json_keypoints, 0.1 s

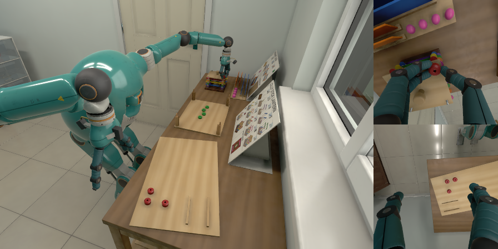R 365 -471 251, 0 0 -100, 0 100 0, 126, tips 0 -75 146, 12 74 147, -12 74 147. L 502 642 123, 1 0 -100, -36 -93 0, 15, tips 0 17 145, 12 -15 146, -12 -16 146. Base. Camera 673 -791 666, -24 79 -57, 95 31 3
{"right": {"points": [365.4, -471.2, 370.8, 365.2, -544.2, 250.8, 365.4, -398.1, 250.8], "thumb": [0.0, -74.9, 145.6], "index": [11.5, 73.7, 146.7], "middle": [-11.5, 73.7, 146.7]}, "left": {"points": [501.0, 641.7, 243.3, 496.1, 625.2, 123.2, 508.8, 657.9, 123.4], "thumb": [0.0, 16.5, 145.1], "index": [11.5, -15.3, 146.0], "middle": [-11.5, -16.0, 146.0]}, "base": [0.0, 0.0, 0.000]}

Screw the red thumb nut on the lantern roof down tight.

{"right": {"points": [365.3, -471.0, 370.7, 365.2, -544.0, 250.7, 365.4, -397.9, 250.7]}, "left": {"points": [500.7, 643.1, 243.3, 494.3, 635.8, 123.3, 509.5, 648.9, 123.3], "thumb": [0.0, 10.5, 143.1], "index": [11.5, -12.3, 145.0], "middle": [-11.5, -12.0, 145.0]}}
